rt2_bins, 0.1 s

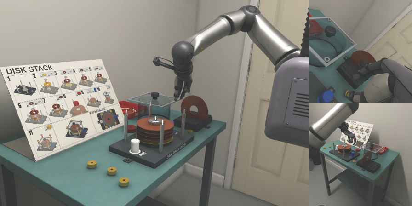R 456 -88 161, 16 1 -99, 10 -99 1, 22, tips 13 21 105, 20 56 105, 5 56 105, -8 34 55. Base. Camera 33 727 388, 52 -81 -27, -83 -55 5

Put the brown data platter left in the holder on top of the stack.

0 125 108 129 129 120 125 199 128 126 129 129 131 129 128 131 129 128 128 130 128 128 128
